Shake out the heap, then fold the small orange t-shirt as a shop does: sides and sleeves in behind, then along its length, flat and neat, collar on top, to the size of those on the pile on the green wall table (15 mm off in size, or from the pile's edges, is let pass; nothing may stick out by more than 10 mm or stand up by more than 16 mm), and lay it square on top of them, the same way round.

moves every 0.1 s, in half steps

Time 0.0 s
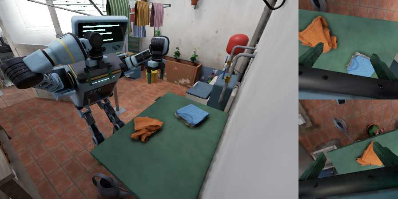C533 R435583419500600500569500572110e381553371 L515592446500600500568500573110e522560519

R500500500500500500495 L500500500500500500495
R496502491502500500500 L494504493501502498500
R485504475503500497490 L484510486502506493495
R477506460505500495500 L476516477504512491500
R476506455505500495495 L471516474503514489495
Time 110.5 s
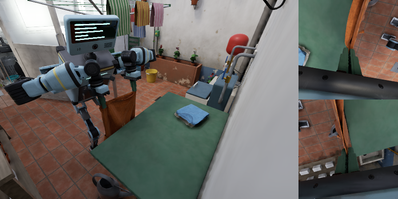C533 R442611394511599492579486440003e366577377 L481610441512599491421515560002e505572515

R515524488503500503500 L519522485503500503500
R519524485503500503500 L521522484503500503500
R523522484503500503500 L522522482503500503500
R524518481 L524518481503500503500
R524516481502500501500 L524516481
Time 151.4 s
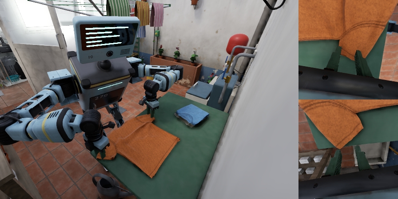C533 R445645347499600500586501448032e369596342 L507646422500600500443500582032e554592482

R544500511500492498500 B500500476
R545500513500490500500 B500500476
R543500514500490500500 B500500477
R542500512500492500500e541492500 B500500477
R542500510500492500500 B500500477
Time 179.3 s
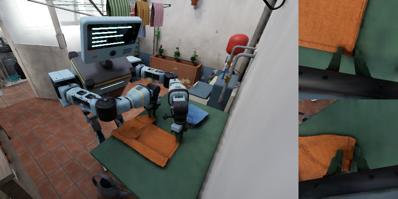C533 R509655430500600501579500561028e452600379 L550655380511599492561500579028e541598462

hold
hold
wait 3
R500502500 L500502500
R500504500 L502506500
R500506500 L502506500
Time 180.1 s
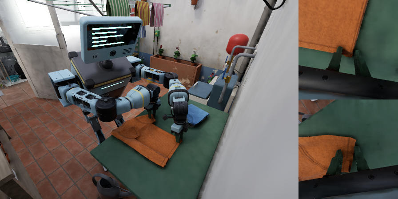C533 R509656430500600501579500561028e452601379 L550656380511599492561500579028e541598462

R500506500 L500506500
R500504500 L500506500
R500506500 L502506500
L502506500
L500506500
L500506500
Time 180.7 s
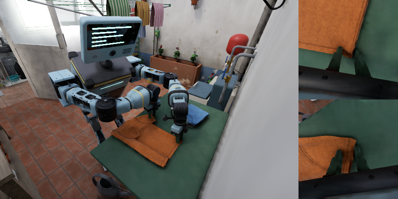C533 R509656430500600501579500561028e452601379 L550657380511599491561500579027e541599461

L502508500500498500500
hold
hold
R500504498500500500495 L500506498500500500495
R498506499
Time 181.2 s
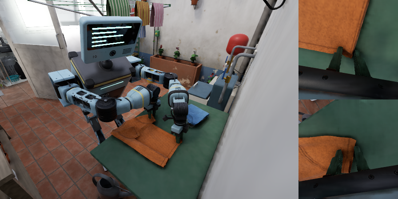C533 R509656430500600501579500561028e452601379 L550657380511599491560500580026e541599461

R495506497500500500490 L499506496502500500495
R495506495 L497506495
R494506493500500500490 L497506495500500500495
R496506493500500500490 L497506495
R497506495498500500491 L497506497500500500496
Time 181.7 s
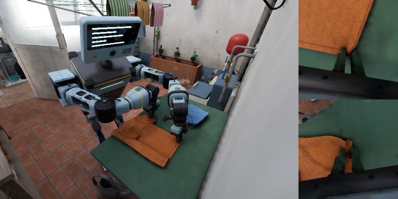C533 R508656429501600501579499561015e451601378 L550657379511599491560501580012e540599460

R497506495 L497506495
R495506495 L497506495502500500495
R494506493500500500495 L495508495
L497506497
R499506496
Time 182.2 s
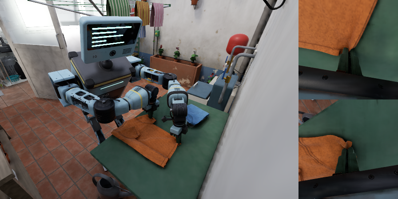C533 R507656428501600500579499562003e450601377 L549657378511599491560500580003e539599459

hold
hold
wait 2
R499490496500498502500 L498502499
R496476493499496502500 L498496499500502500500
R494466491499492502500 L497490497
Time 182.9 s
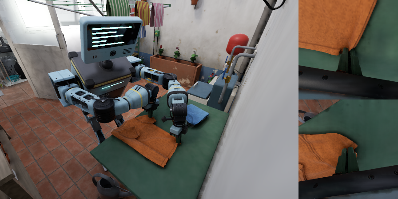C533 R507653427500600500577500563002e450600377 L548656377511599491561500579003e539599459

R491462490500490502500 L497486497
R490462484500490500500 L497486495
R486464479500492500500 L496486493
R481466476500490500500 L494486491
R478470472500490500500 L492488492
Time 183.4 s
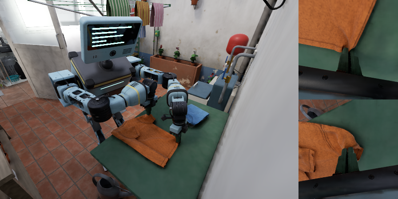C533 R503643422500600500571500570002e447595372 L547653376511599491561500579003e538597458

R478474472500492500500 L492490492
R481478474500492500500 L494492491
R487488483 L497494495
hold
L500500500
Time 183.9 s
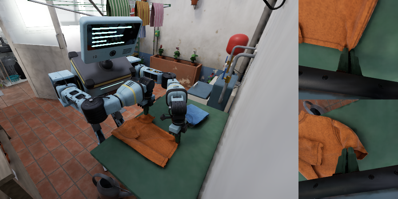C533 R499639418500600500568500573002e443593367 L546651374511599491561500579003e537596456

hold
hold
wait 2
L498502499
hold
hold
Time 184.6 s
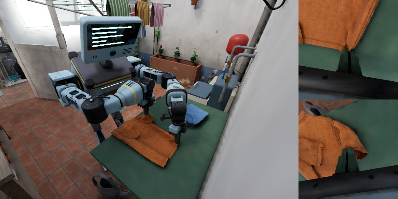C533 R499639418500600500568500573002e443593367 L546651374511599491561500579003e536596456

hold
hold
R513510517500504500500 L506500507
R525520533500508500500 L511502512
R528528536500510500500 L514508513
R524534531500510500500 L511512512
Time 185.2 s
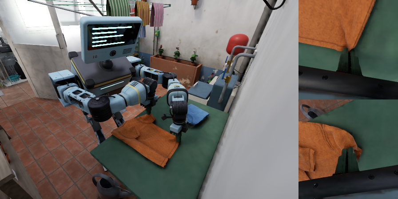C533 R504644424499600500572500569002e447594372 L548652377511599491561500579003e538597458

R519540524500512500500 L506514509
R514542521500512500500 L503514505
R512540515500512500500 L503510503
R512536514501510498514
R511524510500506498500
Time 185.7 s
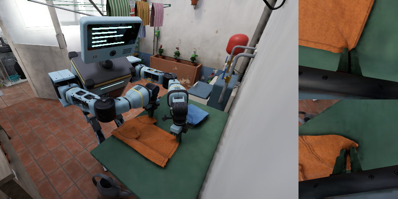C533 R508654429500600500579500562016e451600378 L549655378511599491561500579003e539598459

R511510510500502500522
R511502510
R513500511
R514500513
R513496509
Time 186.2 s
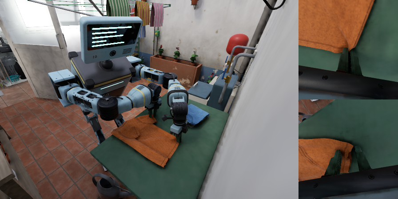C533 R511655432499600500579500561032e453601382 L549655378511599491561500579003e539598459

R500482500
R489470490
R489478490
R497492497
hold
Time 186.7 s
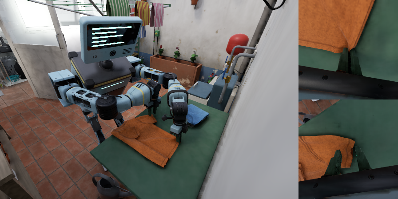C533 R510651431500600500579500561032e453598380 L549655378511599491561500579003e539598459

hold
R494502491
R488506485
R487508481500502498500
R489508482
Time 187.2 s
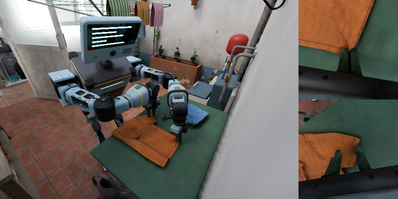C533 R508652427501600500579500561032e451599378 L549655378511599491561500579003e539598459

R493510489
R497512497
R500514498
R500514498
hold
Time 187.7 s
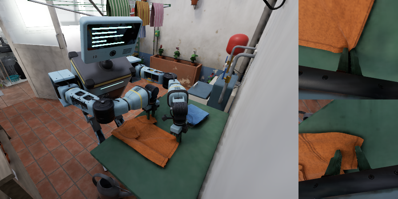C533 R507655426500600500579500561032e450601376 L549655378511599491561500579003e539598459

hold
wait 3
R500502500
R500504500
R500506500
R500506500
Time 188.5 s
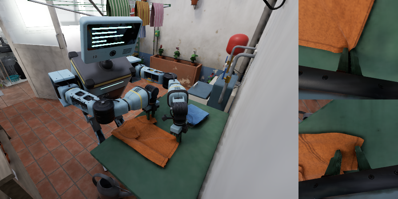C533 R507656426500600500579500561032e450601376 L549655378511599491561500579003e539598459

R500506500
R500506500
R500506500
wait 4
R498506500500500500494
R498506499
R495506495500500502490
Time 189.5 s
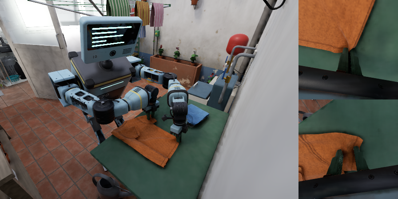C533 R507656426501600500580499561027e450601376 L549655378511599491561500579003e539598459

R495504495
R493506496500500500493
R493506496
R492504494498500500495
R494506493
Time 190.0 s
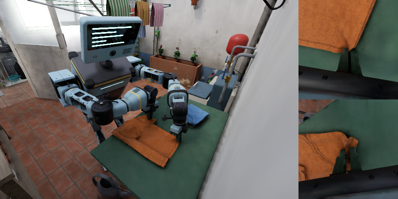C533 R506656425501600500580499561009e449601374 L549655378511599491561500579003e539598459

R494506493500500502495
R492506494500500502495
hold
hold
R498504499
R498504499498500500490
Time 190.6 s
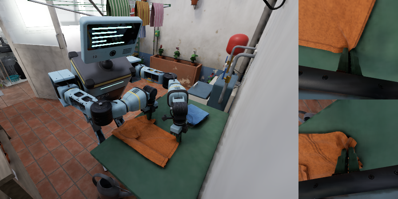C533 R505656424500600500579500561004e448601373 L549655378511599491561500579003e539598459

hold
hold
R500506498
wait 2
R497486497500494502500 L500502498502498500500
R494468493500488502500
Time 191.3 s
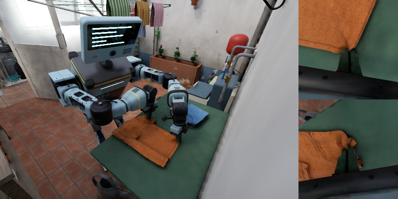C533 R504654424500600500578500563004e448601373 L549655377511599492560500580003e539598459

R494464491500488502500 L498496499
R491468490500490502500 L495490497
R489472488500492500500 L495488495
R488474486500492500500 L494488493
R487476483500492500500 L494490493
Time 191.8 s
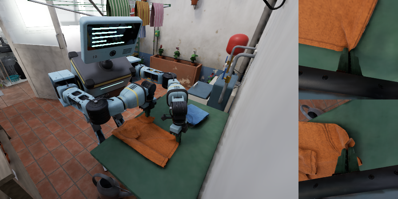C533 R501646421499600500572500569004e446596370 L547652376511599492560499580003e538597458

R484478479500492500500 L496490493
R482480478500490500500 L496490491
R484482479500492502500 L494492491
R491490488500496502500 L495496495
R497496495500498500500
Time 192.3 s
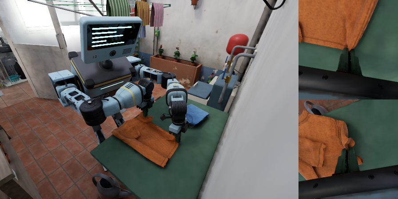C533 R498642416499600500568500574004e442594366 L546650375511599492560499580003e536596456

hold
R500500500 L500500500
hold
hold
hold
R500500502
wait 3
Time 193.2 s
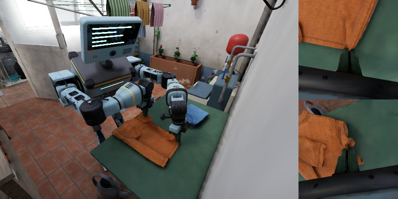C533 R498642416499600500567500574004e442594366 L546650375511599492560499580003e536596456

R493492487500496500500 L497498495
R483486475500494498500 L494494491499502502500
R477484469500492498500 L491492488
R476488469500490500500 L491494488500500500500
R475492467500490502500 L491496488
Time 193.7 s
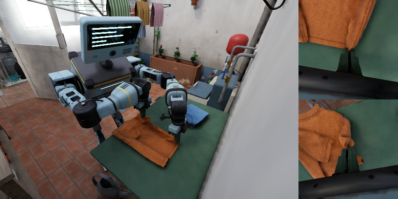C533 R493639410500600500563500578004e437593360 L544649372510599491561500579003e535595454

R473498468500490502500 L491498488
R473502466500490500500 L491500488
R475504467500490500500 L488502486
R475508467500490500500 L490502486
R476512469498490500500 L491504488
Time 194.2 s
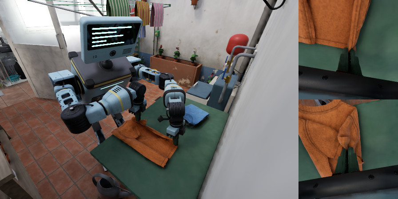C533 R486639402500600500556500583004e428594354 L542649369511599492561500579003e531595450

R476514471498490500500 L491504490
R478516472500490502500 L491506490
R481520476500492502500 L494506491
R484520479500492500500 L494508491
R487520483500492500500 L496508493
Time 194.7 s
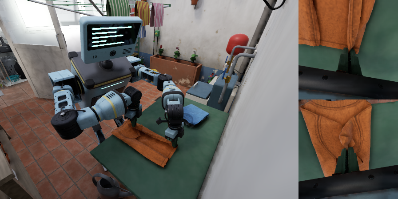C533 R481644395500600500548500588004e421597349 L540651366511599492561500579003e529596448

R488522485500492500500 L497508495
R491522488500492500500 L497506495
R494520491500492500500 L497506497
R495520495500492500500 L497506497
R495518495500494500500 L498506499
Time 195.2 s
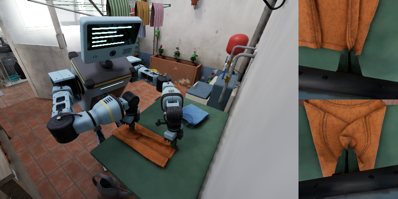C533 R479650392500600500542500591004e417601347 L539653365511599492561500579003e527597446

R497510497 L500504498
L500502500
hold
hold
hold
hold
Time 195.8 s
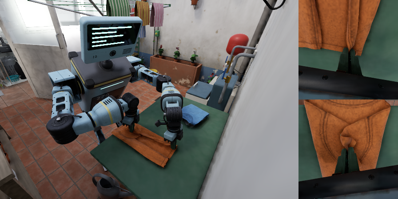C533 R478651391500600500541500591004e417601347 L539653365511599492561500579003e527597446

R502504501500498500500 L500502500
R503506503
R503508505500498498500 L502504501
R503508505500496498500 L502504501
R503508505 L500504502
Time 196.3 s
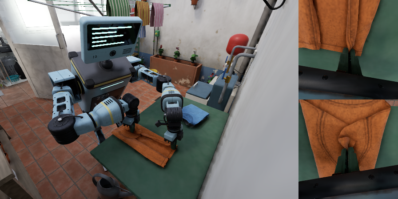C533 R479652392500600500539500592004e417602347 L539654365511599492561500579003e527598446

R503506505500498500500 L500504500
R503504503500498500500
hold
hold
hold
R500500498500500500510 L498500500500500500510
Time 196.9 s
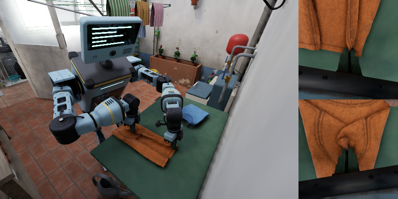C533 R479653393500600500538500593004e418603348 L539654365511599492561500579003e527598446

R500500498500500500516 L498500499500500500513
R498500499
R498500499500500500506 L498500499500500500506
L498500499
R500500498500500500506 L497500497500500500506
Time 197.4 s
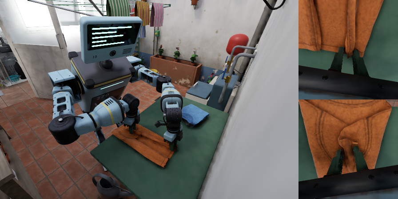C533 R479653393500600500538500593026e418603347 L538654365511599492561500579022e527598446

R497500497 L497500495
R497500495 L495500495
R494500491 L494500491
R490500486 L491500488
R487500483 L488500486
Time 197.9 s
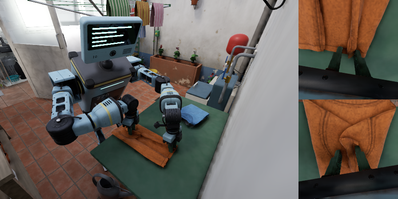C533 R478653391500600500538500593032e415603346 L537654363511599492561500579028e525598444

R485500483 L490500486
R485500483 L490500486
R487500481 L488500486
R487498481 L488500486
R488496485e482490492 L490498486
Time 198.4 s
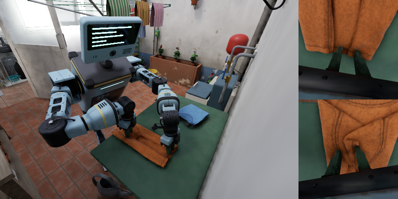C533 R474653386501600500538500593032e410603344 L534654359511599492561500579028e519598440

R492482492 L494484491
R495468497 L495468497
R498460500 L498460500
R500462502 L498462500
R500478502 L498478500
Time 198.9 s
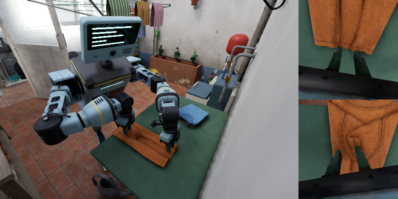C533 R473645385501600500538500593032e409598343 L533647358511599492561500579028e518594439

R500492500 L498492500
hold
hold
hold
R503500503500508500500 L502500501499492502500
R505500505500514500500 L503500503499486504500
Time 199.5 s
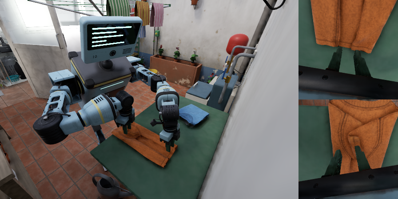C533 R473644385501600500540500592032e409597344 L533646358510599492559501581028e518594439

R506498507500518500500 L503500505500482506500
R506498507500522500500 L503500505500480508500
R508500508500524500500 L504500507498478509500
R510500508500524500500 L504500507498476509500
R510500508500526500500 L504500509499474511500
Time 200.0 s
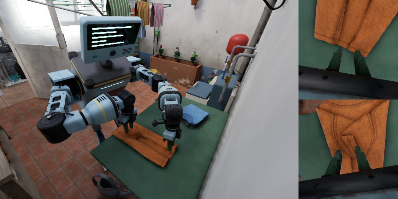C533 R474644387500600500555500583032e412597345 L533646360505600492544505589028e519594440

R508500508502530500500 L504500507499472511500
R509500510502532500500 L504500509499470511500
R509500510500532500500 L504500509499470513500
R511502510500532500500 L504500509499470513500
R510502508500532500500e512492505 L504500509499468513500
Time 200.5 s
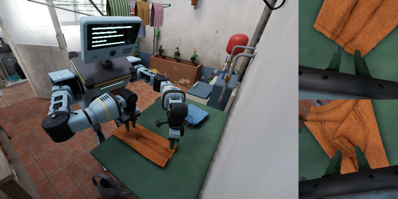C533 R477644389500600500579500562032e415597346 L535646362496600491515509598028e523595443

R508502506500534500500 L504500509499468513500
R508502508500534500500 L506500509499468513500
R508504508500534500500 L506498509497466513500
R508504506500534500500 L506498509497466513500
R508504506500534500500 L506498509499466513500
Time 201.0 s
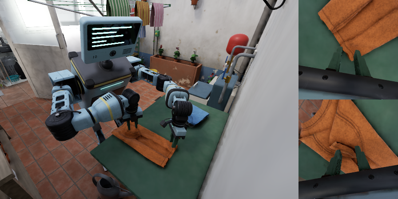C533 R480645391500600500594500534032e418597347 L536645365488598487483511598028e528596447

R508506506500534500500 L504500509499466513500
R508506506502534500500 L506500509497468513500
R507506504502534500500 L506500509497468513500
R507506504500534500500 L506498507499468513500
R505508503500532500500 L506498507499470511500
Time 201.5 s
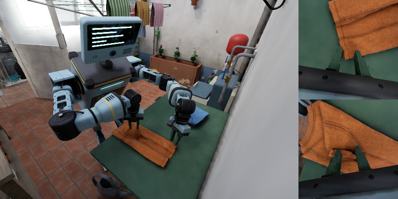C533 R482646393500600500600500502032e420598348 L538645367482596481452508587028e534598453

R505506503500530500500 L506498507499472511500
R505506503500530500500 L506500507499472511500
R505506503500528500500 L504500507499474511500
R502508501500526500500 L506500507499474511503
R502506501500524500500 L505498505498476509500
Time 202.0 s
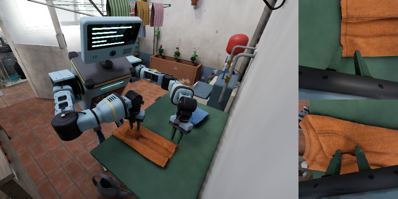C533 R483648393500600500597500475032e421599349 L539645369478594475431504572028e538600458

R502506501500522500500 L503498505500480508500
R502506501500518500500 L503498505500482508500
R502506500500516500500e500496500 L503500503500484506503
R502502500500510500500 L502500501
hold
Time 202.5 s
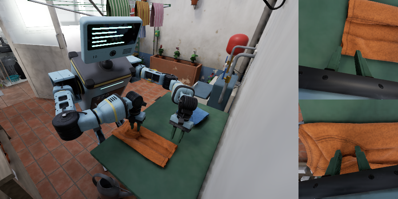C533 R483650394500600500592500460032e421599349 L540645370477593471421500561031e540601461

hold
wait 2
R498506500
R498514500
R498516499
R499514496
